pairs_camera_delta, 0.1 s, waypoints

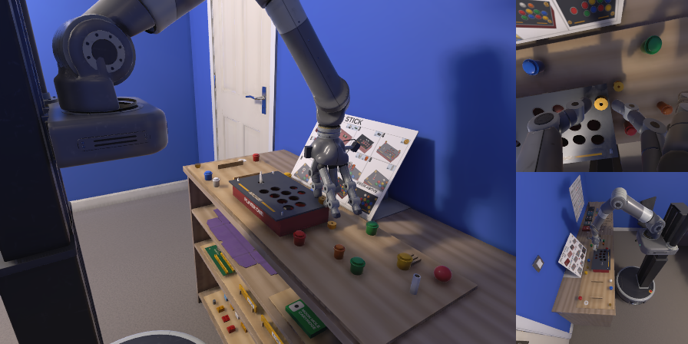R 187 68 881, 0 93 36, 29 35 -89, 34, tips 0 -30 175, 30 124 158, 0 27 178, -30 124 157. Base. Camera 477, 1 -93 -36

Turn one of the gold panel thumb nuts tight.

position x=+0 y=-1 z=+1 rotation rx=+0.4 ry=-47.8 rz=-18.3 thumb thumb_x=+0 thumb_y=+0 thumb_z=+0 index index_x=+0 index_y=+0 index_z=+0 middle middle_x=+0 middle_y=+0 middle_z=+0 ring ring_x=+0 ring_y=+0 ring_z=+0 | base forward=+0 left=+0 turn_left=+0.0
